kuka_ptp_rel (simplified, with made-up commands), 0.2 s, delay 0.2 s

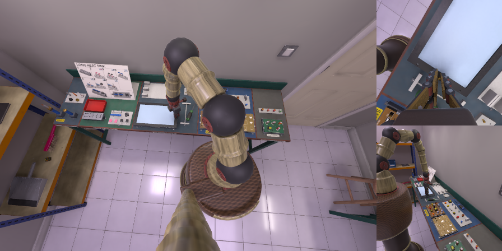R joints -16 37 39 91 2 13 -94, 516 140 40, 0 1 -100, 96 29 1, 7. Torso joints 423. Base. Camera 33 180 1053, 34 -10 -93, -27 -96 0

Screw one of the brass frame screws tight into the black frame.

PTP_REL {A1 0.02, A2 0.30, A3 -0.28, A4 -0.34, A5 -1.02, A6 0.26, A7 25.83}
GRIP(0.0)
